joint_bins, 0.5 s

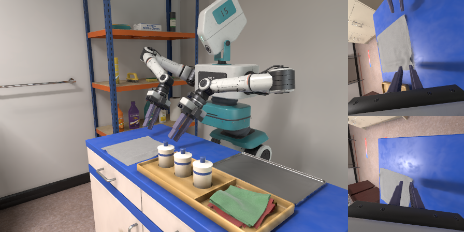R joints 124 35 -124 128 -116 56 11, 481 -105 58, 57 14 -81, -82 2 -57, 23. L joints 104 48 -104 128 -118 64 -6, 486 113 57, 55 -22 -81, -82 2 -57, 23. Torso joints 219. Base. Camera 1114 934 404, -59 -77 -24, -79 61 -1

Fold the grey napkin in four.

136 125 136 96 196 124 68 55 139 118 137 100 179 135 104 55 128 128 128 128
